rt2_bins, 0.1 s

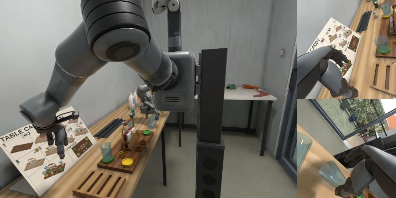R 281 -329 80, 4 31 -95, -99 11 0, 70, tips 17 3 124, 27 89 125, 6 90 125, -16 90 121. L 438 348 229, 0 0 -100, -71 71 0, 72, tips 17 -2 123, 28 -90 125, 6 -91 124, -13 -40 66. Base. Camera -45 722 545, 30 -91 -27, -95 -29 -6

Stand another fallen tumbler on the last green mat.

0 129 128 122 128 128 128 68 128 128 128 128 128 128 128 128 128 128 128 128 128 128 128 128 128 128 62 128 128 128 128 128 128 128 128 128 128 128 128 128 128 128
